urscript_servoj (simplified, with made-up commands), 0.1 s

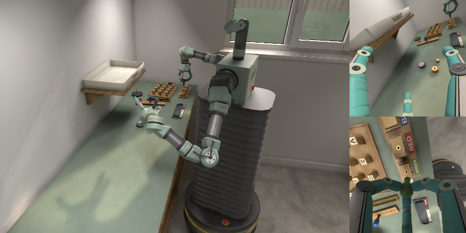R joints 61 55 -51 91 121 -131 -73, 506 -399 128, 0 1 -100, -85 52 1, 20, tips 0 -20 131, 15 7 132, -16 7 132. L joints -12 42 39 118 -93 78 -156, 409 358 240, 68 -71 -18, -71 -70 4, 142, tips 0 82 147, 71 -41 147, -71 -41 147. Torso joints 377. Base. Camera -248 1394 875, 37 -79 -48, -90 -43 2
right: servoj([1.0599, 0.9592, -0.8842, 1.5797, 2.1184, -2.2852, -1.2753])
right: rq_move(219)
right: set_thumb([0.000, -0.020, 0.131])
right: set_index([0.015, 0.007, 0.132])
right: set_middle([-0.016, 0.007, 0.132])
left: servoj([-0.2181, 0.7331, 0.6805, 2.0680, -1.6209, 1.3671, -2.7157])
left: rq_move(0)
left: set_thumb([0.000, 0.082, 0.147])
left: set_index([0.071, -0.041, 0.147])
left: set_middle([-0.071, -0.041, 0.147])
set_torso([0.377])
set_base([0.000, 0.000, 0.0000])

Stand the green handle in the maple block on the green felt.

right: servoj([0.9968, 0.9235, -0.8593, 1.5581, 2.0291, -2.2301, -1.3208])
right: rq_move(246)
right: set_thumb([0.000, -0.016, 0.129])
right: set_index([0.010, 0.004, 0.128])
right: set_middle([-0.010, 0.003, 0.128])
set_base([0.000, 0.000, -0.0002])
